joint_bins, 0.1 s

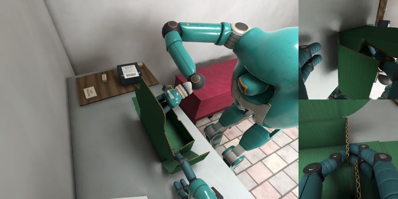R joints 111 54 -96 121 -155 84 20, 599 -101 34, 85 -5 -52, -6 -100 0, 0, tips 0 -7 145, 12 6 146, -12 7 147. L joints 87 61 -50 61 -46 77 -78, 626 169 73, -1 -85 -53, 0 -53 85, 94, tips 0 56 146, 12 -54 147, -12 -55 147. Torso joints 394. Base. Camera 768 291 530, -27 -66 -70, -92 38 0

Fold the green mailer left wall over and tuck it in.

128 128 128 128 128 128 128 0 128 128 128 128 128 128 128 128 128 128 127 128 128 128 128 128 190 128 128 128 128 128 128 128 128 128 128 128 128 128
